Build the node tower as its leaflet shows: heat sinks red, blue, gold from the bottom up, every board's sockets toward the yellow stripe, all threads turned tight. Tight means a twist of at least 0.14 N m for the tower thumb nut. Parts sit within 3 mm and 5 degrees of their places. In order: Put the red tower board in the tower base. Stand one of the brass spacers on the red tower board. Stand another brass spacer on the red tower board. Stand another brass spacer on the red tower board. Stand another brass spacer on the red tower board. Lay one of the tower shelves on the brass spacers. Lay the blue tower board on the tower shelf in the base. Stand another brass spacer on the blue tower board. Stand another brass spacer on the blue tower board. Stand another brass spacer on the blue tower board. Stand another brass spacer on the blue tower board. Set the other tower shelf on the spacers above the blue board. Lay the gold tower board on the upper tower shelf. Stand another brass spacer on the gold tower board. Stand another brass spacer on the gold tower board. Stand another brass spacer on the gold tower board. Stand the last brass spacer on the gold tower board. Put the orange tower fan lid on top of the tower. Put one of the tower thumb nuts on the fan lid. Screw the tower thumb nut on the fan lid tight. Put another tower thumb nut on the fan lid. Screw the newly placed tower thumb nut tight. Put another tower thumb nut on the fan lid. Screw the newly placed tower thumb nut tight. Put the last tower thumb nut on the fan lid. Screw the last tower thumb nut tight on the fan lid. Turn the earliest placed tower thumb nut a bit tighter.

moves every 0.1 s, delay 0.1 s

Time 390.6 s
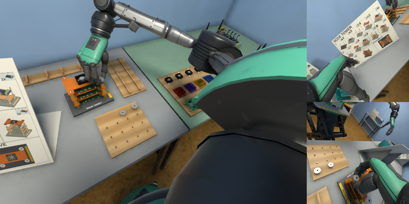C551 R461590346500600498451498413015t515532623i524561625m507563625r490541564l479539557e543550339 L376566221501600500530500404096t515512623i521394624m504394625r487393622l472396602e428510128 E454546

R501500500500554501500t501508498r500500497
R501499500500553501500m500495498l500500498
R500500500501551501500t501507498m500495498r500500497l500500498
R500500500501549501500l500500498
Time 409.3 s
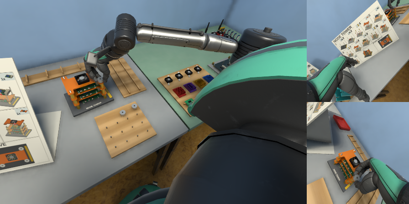C551 R461590345499600500414499551011t509534623i524559624m506562625r490540559l479540554e569544334 L376566221500600500530500405096t515512623i521394624m504394625r487393622l472396602e428510128 E454546

R497501500501538500500t512523490l500501498
R497500501501538500500t510522491i498494498m499487494r500501498
R498500501500538500500t511522491r499501499l500501499
R498500502500538500500i498496498r499501499e462515504
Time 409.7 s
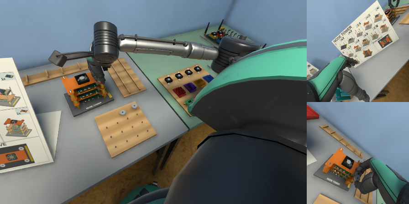C551 R460591345499600501453499588011t509534623i524557623m506563625r490541557l478541552e559551336 L376566221500600500530500404096t515512623i521394624m504394625r487393622l472396602e428510128 E454546

R499500502500535499500t515522492i499497499r499501499
R499500502500530499500t515522491r500502499
R500500502501519500500t515523491
R502500501501508500500t505523491i499495499m500482493
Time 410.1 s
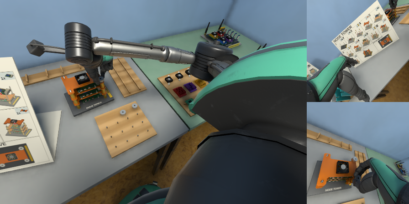C551 R460590345500600501496499600004t521540621i523555623m505563625r490543556l478542551e545557337 L376566221501600500530500404096t515512623i521394624m504394625r487393622l472396602e428510128 E454546

Rt495516493i499494498m500485494
Rt493511495
Rt495509496m499488495
R504498497t494502499i499495498m499493497r500499502l501499501
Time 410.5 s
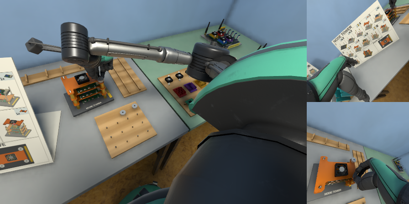C551 R460590345500600502500498600000t525548619i523558624m506559624r490543556l478542551e543557336 L376566221501600500530500404096t515512623i521394624m504394625r487393622l472396602e428510127 E454546

R506497498t492489504i500504501m500502500r500497504l501497503
R506497499t490478505i500511502m501510501r500499506l501498507
R505497499500498499500t490476505i501512502m501512501r500499504
R504497498500487499500t488474504l500500504
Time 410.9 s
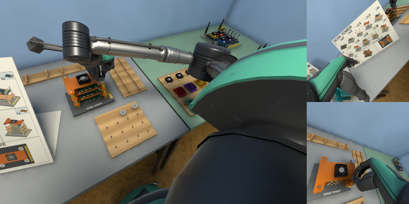C551 R461589346500600502500498600007t524542621i523565625m506564625r490541561l479539556e544557336 L376566221501600500530500404096t515512623i521394624m504394625r487393622l472396602e428510127 E454546

R503497497499474499500t487474503i500503500m500503500r500500502
R504498497499464499500t485476502r500500502l500500501
R503496500500458500500t494492500r500500502l500500501e544477498
R502497500500454500500t502505500r500500502e544476495
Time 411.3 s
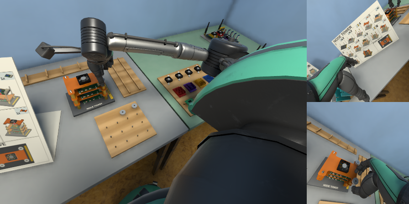C551 R461588345500600501461499592041t510514624i523570626m507570625r490541563l478539559e553553337 L376566221500600500530500404096t515512623i521394624m504394625r487393622l472396602e428510128 E454546

R500498500500454501500t505509500
R500501500499454501500t504508500
R501502500499454501500r500499501
R501502501500458501500t501502500
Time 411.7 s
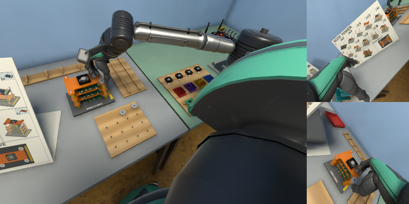C551 R462589345500600500412500548033t514522624i523570626m507570625r490541565l478539559e568545334 L376566221501600500530500404096t515512623i521394624m504394625r487393622l472396602e428510128 E454546

R500502501500464501500
R500501501500478501500
hold
hold
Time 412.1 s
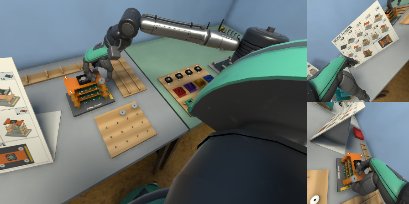C551 R462589345498600500400498507032t515523624i523570626m507570625r490540566l478539559e570544333 L376566221500600500530500404096t515512623i521394624m504394625r487393622l472396602e428510128 E454546

hold
hold
R501500498
R502500496
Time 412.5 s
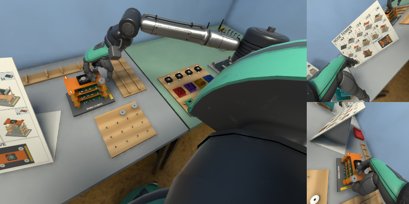C551 R462589345498600500400498508032t515523624i523570626m507570625r490540566l478539559e570544334 L376566221500600500530500404096t515512623i521394624m504394625r487393622l472396602e428510128 E454546

R502500496500499500500
R502500496
R502500497
hold
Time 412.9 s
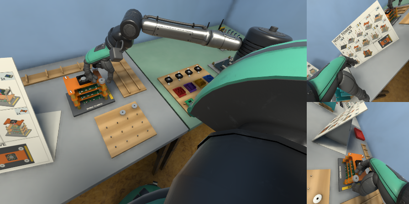C551 R463590344498600500400498507032t515523624i523570626m507570625r490540566l478539559e571543333 L376566221500600500530500404096t515512623i521394624m504394625r487393622l472396602e428510128 E454546

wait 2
Rt500505500i500494500m500494500
R499500500500501500500t500511500i500489500m500489500
Rt500506500i500494500m500495500
R500501500t501509498i500495498m500496498r500500499l501500499
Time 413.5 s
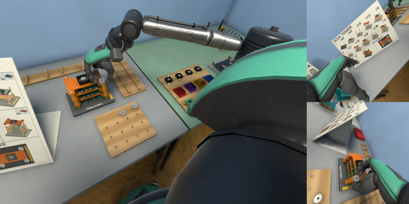C551 R463590343498600500400498507022t515528624i524564626m507565625r490540566l478539559e571543333 L376566221500600500530500404096t515512623i521394624m504394625r487393622l472396602e428510128 E454546

Rt502520493i499491496m499491495r500500497l501500498
R500501500500501500500t503530487i498486494m499486493l501500497
Rt504531486i497485494m499485493r500500497
R499501500500502500500r500500497l500500498
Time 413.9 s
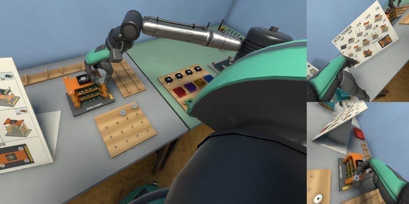C551 R463590343498600500400498508012t515533623i524560624m506561624r490540563l479539557e571543333 L376566221500600500530500404096t515512623i521394624m504394625r487393622l472396602e428510128 E454546

R499501500500511500500r500500497l500500498
R499501500500521500500t503530487m500487495r500500497l500501498
R499501499500529500500t504528487i498486495r500500497l501501498
R499501500500535500500t505527489i498488496m499488495l500501498
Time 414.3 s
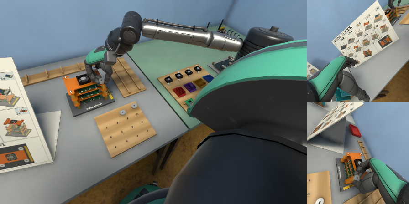C551 R463590343498600500403498524012t513533623i523559624m506561624r490540560l479540555e572543333 L376566221500600500530500405096t515512623i521394624m504394625r487393622l472396602e428510128 E454546

R498501501500538500500t508525490i498490497r500501498l500501498
R498501501501538500500t510523491i498492497l500501498e479512506
R499500502501538500500t513521492i498494498m500488495
R499500503500538500500t516520493i499496498m500488495r499501499l500501499
